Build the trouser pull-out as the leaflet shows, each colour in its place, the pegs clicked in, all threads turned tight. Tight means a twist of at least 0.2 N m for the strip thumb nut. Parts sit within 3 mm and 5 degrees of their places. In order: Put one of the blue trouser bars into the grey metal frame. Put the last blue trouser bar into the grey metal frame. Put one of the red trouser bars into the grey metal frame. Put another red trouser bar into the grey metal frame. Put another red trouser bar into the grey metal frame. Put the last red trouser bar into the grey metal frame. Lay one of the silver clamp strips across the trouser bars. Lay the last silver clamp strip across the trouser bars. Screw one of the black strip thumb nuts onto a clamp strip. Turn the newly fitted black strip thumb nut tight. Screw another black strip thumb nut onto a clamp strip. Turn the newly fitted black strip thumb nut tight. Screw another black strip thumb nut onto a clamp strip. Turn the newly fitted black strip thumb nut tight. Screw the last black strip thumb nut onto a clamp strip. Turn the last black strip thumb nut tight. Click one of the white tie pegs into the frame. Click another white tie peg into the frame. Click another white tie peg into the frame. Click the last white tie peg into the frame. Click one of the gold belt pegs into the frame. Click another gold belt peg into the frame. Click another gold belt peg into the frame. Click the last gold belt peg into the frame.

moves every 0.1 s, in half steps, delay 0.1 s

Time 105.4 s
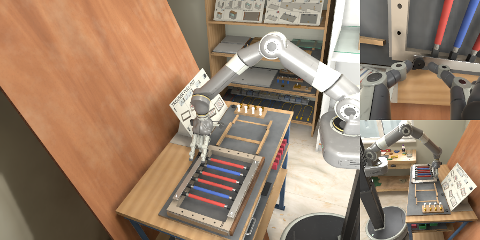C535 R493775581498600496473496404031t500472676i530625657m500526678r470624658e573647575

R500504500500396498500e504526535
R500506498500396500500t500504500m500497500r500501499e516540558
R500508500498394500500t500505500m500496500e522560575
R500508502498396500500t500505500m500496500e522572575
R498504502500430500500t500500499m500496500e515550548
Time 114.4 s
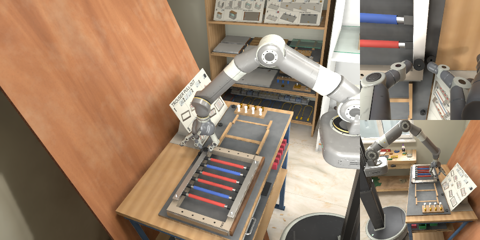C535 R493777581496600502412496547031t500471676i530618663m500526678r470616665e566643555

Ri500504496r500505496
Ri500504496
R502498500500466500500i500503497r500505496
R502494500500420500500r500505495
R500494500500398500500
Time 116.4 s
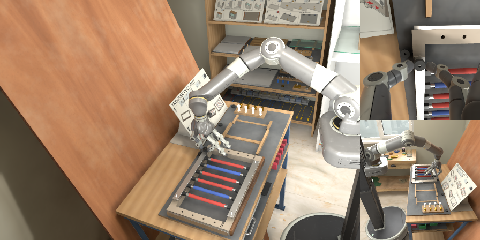C535 R493777581504600497587495451025t500475676i530623659m500522678r470625657e577662594

Rt500505499i500499501m500492498r500496504
Rt500509497i500495504m500487495r500493506
R500502500500526500500i500491507r500493506e496484485
R502502500500570500500t500509498i500491507m500487496r500492506e485456456
R502500498500600500500t500508498i500492506r500492506e477440433
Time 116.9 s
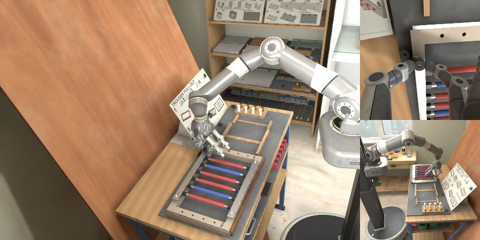C535 R493777581504600497578495438020t500477675i530616664m500520677r470618662e577662593

R500500498500606500500i500492505m500488496r500492506e474442423
R500500500500606500500t500509497i500494504r500492505e479458435
R500500500500606500500i500494503r500492505
R500500500500604500500i500494503r500492505
R500500500500604500500i500495503r500492505
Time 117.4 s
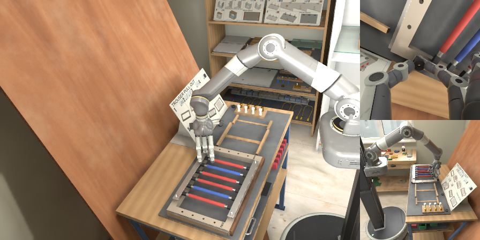C535 R493777581499600496488495401019t500476675i530605671m500519677r470606671e572649576

R500500500500604500500i500494503r500493504
R500500500500604500500
R500500498500602500500
R500500498500604500500i500496501
R500500498500604500500
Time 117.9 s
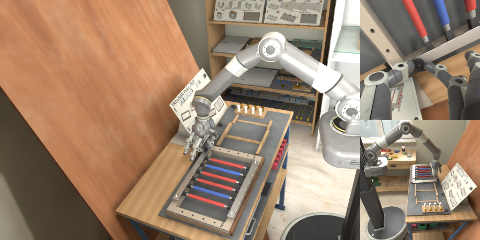C535 R493777581496600498410495457019t500476675i530598675m500519677r470598675e569644567

R500500498500604500500
R500500498500606500500
R500500498500590500500t500505499m500493498
R500498498500548500500t500501500m500499500
Rt500499500m500501500
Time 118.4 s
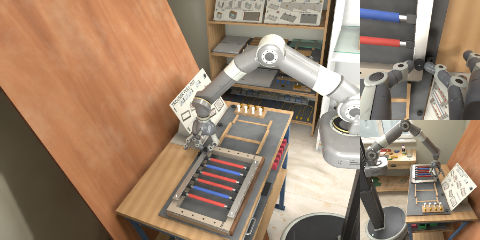C535 R493777581496600502411495545020t500476675i530595676m500519677r470598675e566643555

R500500500500500500500t500497500m500502500
Rt500496500m500503500
hold
R500500500t500499500i500506498m500503500r500505497
R500498500500482500500t500499500i500517491m500503500r500515491
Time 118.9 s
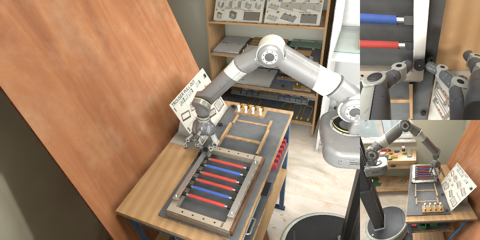C535 R493777581496600502412495547028t500472676i530595676m500523678r470598675e565643554

R500494500500438500500i500520489r500516490
R500492500500404500500i500518488m500502500r500516489
R502494502500396500500i500513490r500513490
R500496502500396500500i500509493r500510492
R500498500500396498500
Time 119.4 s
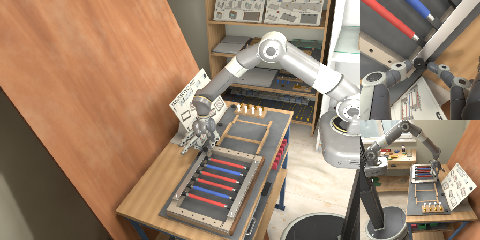C535 R493776581495600499403495477031t500472676i530620661m500526678r470620661e569642562

R500500500500396498500i500503497
R500500500500396500500r500501499
R500500500498396500500r500501499
R500502500498396500500
R500502500500398500500
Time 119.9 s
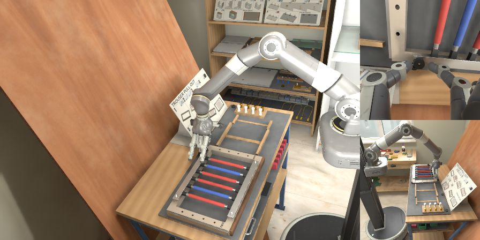C535 R493776581499600496479495402031t500472676i530624657m500526678r470624657e572647575

R500502500500396500500
R500502498500396500500e511530545
R502506500500396500500t500505500m500496500e520548571
R500508502500394500500e524564579
R498506502500404500500t500505500m500496500e521566567
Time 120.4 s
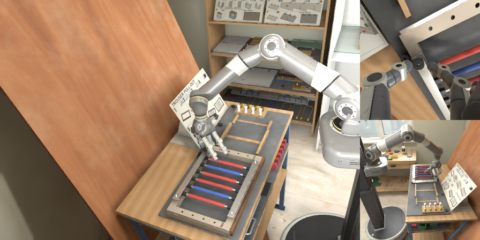C535 R493777581503600497572496431026t500474676i530624657m500524678r470625657e576658590

R498504500500444500500t500501500m500499500
Rt500502499i500499501m500497499r500499501
Rt500505498i500495504m500491497r500494505e502504504
Rt500509497i500493506m500487495r500493506
Ri500492506r500492506
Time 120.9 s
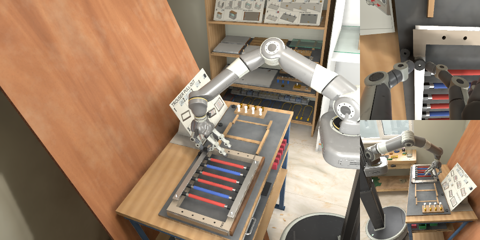C535 R493777581504600498587496451021t500476675i530622659m500520677r470622660e577663594

R500500500500510500500t500509497i500492506m500488496r500492506e499492494
R502500498500552500500i500492506r500492506e488466466
R502500498500592500500i500492505r500492505e479442437
R502500498500606500500i500492505r500492505e472438423
R500498500500606500500i500492505r500492505e476450429
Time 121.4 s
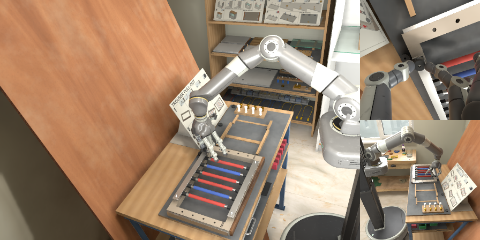C535 R493777581502600497555496417019t500477675i530609668m500519677r470609669e575656587

R500498500500606500500i500492504r500492505
R500500500500604500500t500509497i500492504r500492505
R500500500500604500500i500493504r500494503
R500500498500604500500
R500500498500604500500i500495503
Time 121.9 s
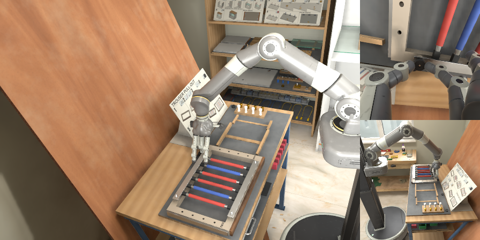C535 R493777581498600496449496414019t500477675i530598675m500520677r470598675e571647572

R500500498500604500500r500498501
R500500498500604500500
R500500498500604500500
R500500500500604500500
R500500500500606500500
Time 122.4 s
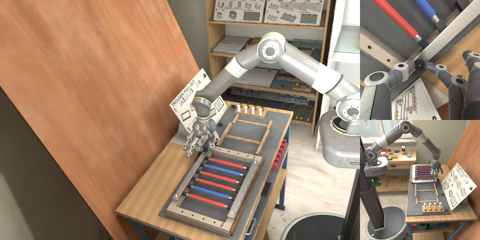C535 R493777581496600500400496499019t500477675i530595676m500520677r470596676e568643561

R498500500502602500500t500507498m500491497r500499500
R498498500502566500500t500503499m500497499
R498496498500522500500t500499500m500501500r500501500
Rt500498500m500502500r500501500
Rt500497500m500503500
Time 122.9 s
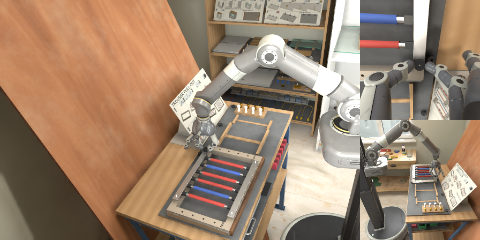C535 R493777581496600502412496547022t500476676i530594676m500521677r470596676e565643555

R500500500
R500500500500500500500
R502500502500496500500t500499500i500509496m500502500r500508496
R502498500500460500500t500498500i500517491r500516491
R500494500500420500500i500517490m500502501r500517490
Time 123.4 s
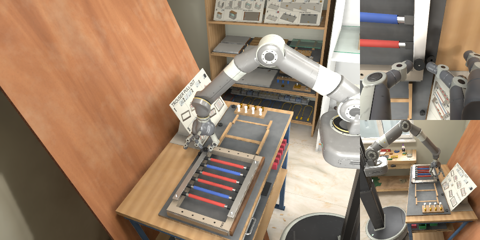C535 R493777581496600502409496542028t500473676i530599675m500524677r470600674e566643555

R500494502500402500500i500515490m500502501r500514491
R500496502500398500500i500514490r500511492
R500498500500398500500i500511491r500507494
R500500500500400500500i500507494r500505495
R500500500500398500500r500506495
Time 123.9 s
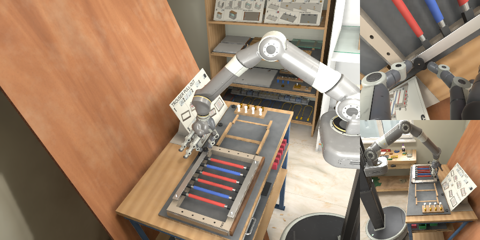C535 R493776581496600498413496450031t500472676i530621660m500526678r470619662e570643566

R500502500500398498500i500502498
R500502500500400498500
R500502500498400500500i500501499
R500500500498400500500
R502502500500400500500
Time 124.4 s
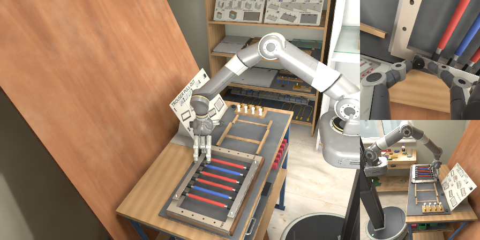C535 R493776581500600495493495400031t500472676i530624657m500526678r470625657e572648575

R500504500500400500500
R500506500500400500500
R500506500500398500500
R500506500500404500500t500503500m500497500
R500504500500440500500t500510500m500495500
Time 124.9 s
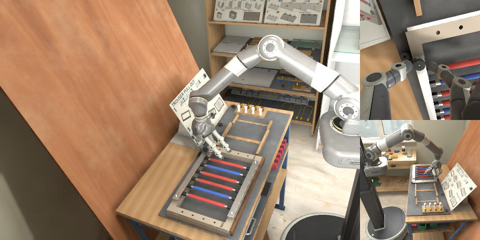C535 R493777581504600497579495439031t500472676i530625657m500526678r470625657e573652581

R500504500500480500500t500505500m500495500
Rt500505500m500495500
Rt500501500m500499500
Rt500509497i500497503m500487495r500498501
R502502498500500500500t500519492i500494505m500473487r500495504
Rt500527488i500493506m500462480r500493506
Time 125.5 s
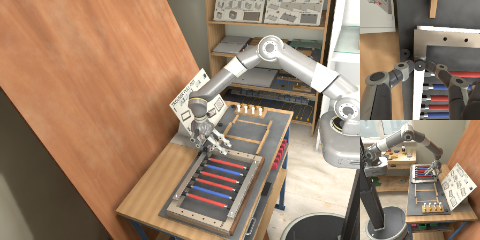C535 R493778581504600498589496454021t500477676i530624657m500521678r470624658e572654582

R500500500500504500500i500492506r500492506
R500500500500538500500i500492506m500464482r500492506
R500498498500576500500i500492506r500492506
R500498498500594500500i500492505r500492505
R500500498500596500500i500492505r500492505
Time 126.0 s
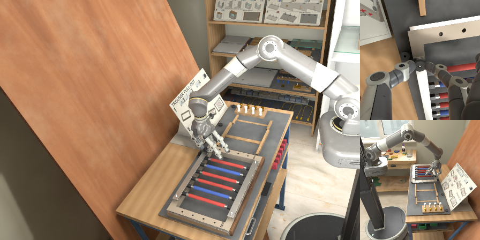C535 R493778581503600497572496430018t500479675i530613666m500519677r470613666e572653581

R500500498500596500500i500492505r500492505
R500498498500598500500i500492505r500492505
R500498498500598500500i500492504r500492505
R500500498500596500500
R500498498500596500500i500495502
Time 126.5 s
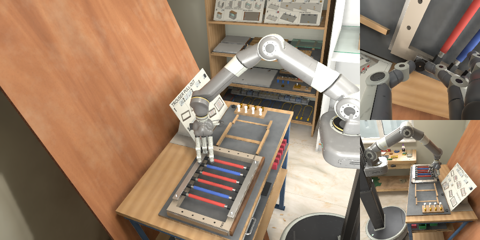C535 R493778581500600496486496401017t500478675i530601674m500519677r470601674e571649575

R500498498500596500500
R498500498500596502500
R498500498500592502500
R498498498500560500500
hold
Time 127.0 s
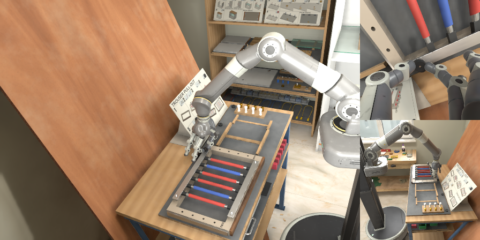C535 R493778581496600498413495451018t500478675i530596676m500519677r470598676e569645567

hold
R498498498500518500500
R498500498500532500500
R498500498500522500500
hold
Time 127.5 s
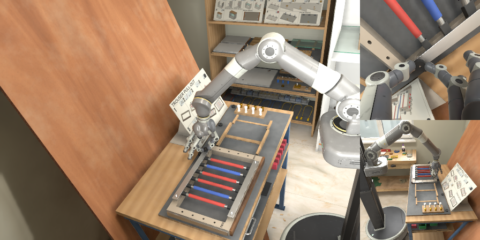C535 R493778581496600499404496473018t500478675i530596676m500519677r470598676e568644564

hold
R498498498t500519492i500499501m500472487
Rt500507498i500499500m500490497
Rt500499500i500500499m500501500
R498498500t500498500i500501500m500502500
R498498500t500497500i500501500m500503500
Rt500497500m500503500
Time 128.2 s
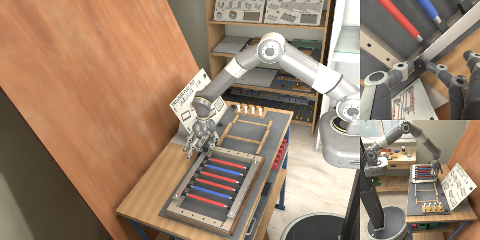C535 R493778581496600499404496474023t500475676i530596675m500522678r470598676e568644564

Rt500498499
hold
R500494500
R500472500
R502452500500504500500
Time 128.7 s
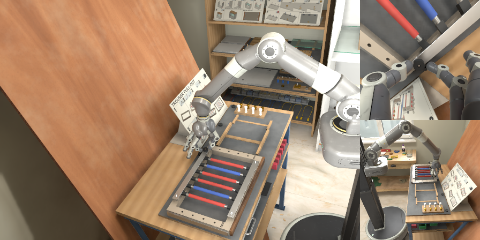C535 R493777581496600499404496474028t500473675i530596676m500524678r470598676e568644564

R506450499500518500500t500499500i500514492m500501500r500513492
R513464495500536500500i500519489m500502500r500520487
R517482492500560500500i500522486r500520487
R523494490500582500500t500499501i500516489r500514489
R525500491500596500500i500510492r500508493
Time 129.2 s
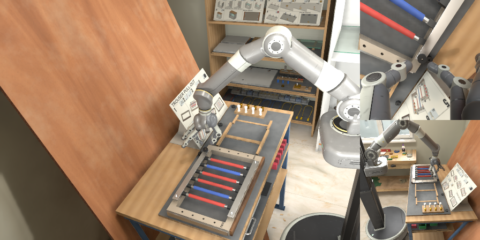C535 R496767580495600500401495510031t500472675i530616664m500526678r470617663e572636559

R519500492500602500500i500505495r500505495
R508500497500604500500i500502498r500504497
R495500506500604500500i500505496
R482500514500604500500i500505496
R470500521502604500500
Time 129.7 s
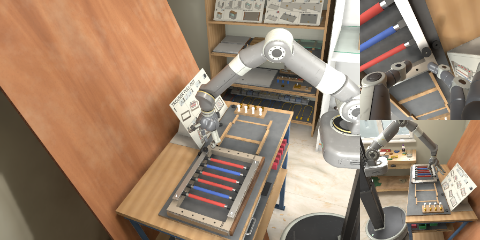C535 R498767580498600504455495589032t500471676i530623659m500526678r470625657e570634546

R457502525502604498500
R453510529500600500500
R459530526500582500500
R472548519502558500500
R483552510502532502500
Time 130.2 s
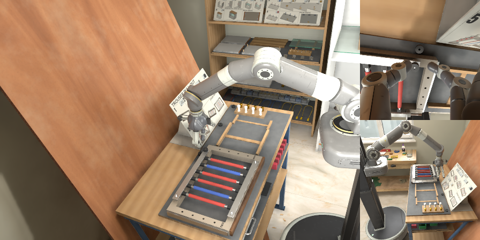C535 R488771587503600504542495591032t500471676i530623658m500526678r470625657e558649540

R494544503500512502500
R500524502
hold
hold
hold
